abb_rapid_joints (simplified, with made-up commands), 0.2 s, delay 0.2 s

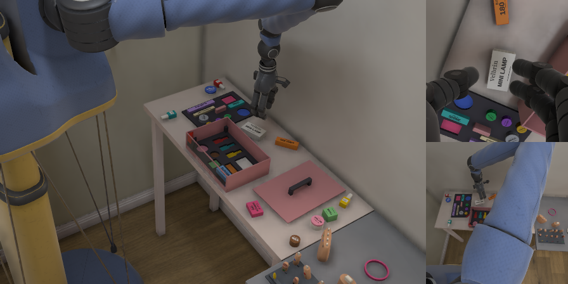R joints 97 29 -133 99 -49 -3 -40, 752 -206 131, 6 -1 -100, -95 -30 -5, 40, tips 0 -34 177, 15 28 178, -15 28 178. Torso joints 926. Camera -454 -1245 1325, 51 56 -65, 76 -65 4
MoveAbsJ [97.0,29.2,-133.4,99.3,-49.3,-3.5,-39.9], v10, fine, tool0;
g_MoveTo 40.1;
Set_thumb [0.0,-34.5,176.7];
Set_index [15.2,28.3,178.0];
Set_middle [-15.2,27.9,178.4];
Set_torso [926.5];

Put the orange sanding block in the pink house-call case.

MoveAbsJ [95.0,28.3,-138.1,92.8,-48.8,-4.5,-54.1], v300, fine, tool0;
g_MoveTo 31.8;
Set_thumb [0.0,-28.5,176.3];
Set_index [15.2,25.2,177.5];
Set_middle [-15.2,25.0,177.7];
